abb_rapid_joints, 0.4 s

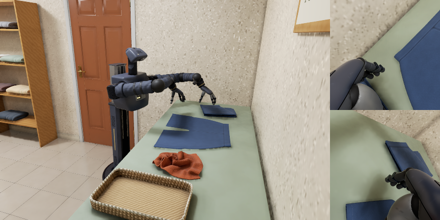R joints 102 -12 -91 100 73 -59 50, 307 264 134, 0 0 -100, 34 94 0, 96, tips 15 -12 123, 21 106 124, 4 106 125, -13 107 122, -28 104 102. L joints 91 67 -80 110 66 -76 51, 559 322 155, 0 0 -100, -99 -11 0, 96, tips 15 12 123, 21 -106 124, 4 -106 125, -13 -107 122, -27 -101 104. Torso joints 586. Base. Camera 1200 -1357 691, -50 80 -33, 85 53 2
T_ROB_R: MoveAbsJ [102.2,-12.5,-90.7,99.7,73.5,-58.6,50.2], vmax, fine, tool0;
T_ROB_R: g_MoveTo 96.0;
T_ROB_R: Set_thumb [15.0,-12.1,123.1];
T_ROB_R: Set_index [21.1,105.7,124.2];
T_ROB_R: Set_middle [4.0,106.3,125.3];
T_ROB_R: Set_ring [-12.5,106.7,121.6];
T_ROB_R: Set_little [-28.2,104.4,102.2];
T_ROB_L: MoveAbsJ [91.3,66.9,-80.1,109.7,66.2,-75.7,50.6], vmax, fine, tool0;
T_ROB_L: g_MoveTo 96.0;
T_ROB_L: Set_thumb [15.0,12.1,123.1];
T_ROB_L: Set_index [21.1,-105.7,124.2];
T_ROB_L: Set_middle [4.0,-106.2,125.3];
T_ROB_L: Set_ring [-12.6,-106.9,121.5];
T_ROB_L: Set_little [-27.3,-101.5,103.8];
Set_torso [586.0];
Set_base [0.0,0.0,0.0];

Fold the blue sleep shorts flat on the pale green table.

T_ROB_R: MoveAbsJ [101.3,-12.5,-92.0,100.3,71.7,-58.1,51.5], vmax, fine, tool0;
T_ROB_R: g_MoveTo 74.5;
T_ROB_R: Set_thumb [15.2,3.8,124.4];
T_ROB_R: Set_index [21.0,88.7,125.7];
T_ROB_R: Set_middle [4.0,90.2,125.3];
T_ROB_R: Set_ring [-12.5,90.7,121.7];
T_ROB_R: Set_little [-27.7,92.7,108.0];
T_ROB_L: MoveAbsJ [90.2,63.4,-80.3,104.7,65.3,-74.2,49.1], vmax, fine, tool0;
T_ROB_L: g_MoveTo 73.7;
T_ROB_L: Set_thumb [15.2,-4.7,124.3];
T_ROB_L: Set_index [21.0,-88.7,125.7];
T_ROB_L: Set_middle [4.0,-90.1,125.3];
T_ROB_L: Set_ring [-12.5,-90.5,121.7];
T_ROB_L: Set_little [-27.1,-85.6,109.4];
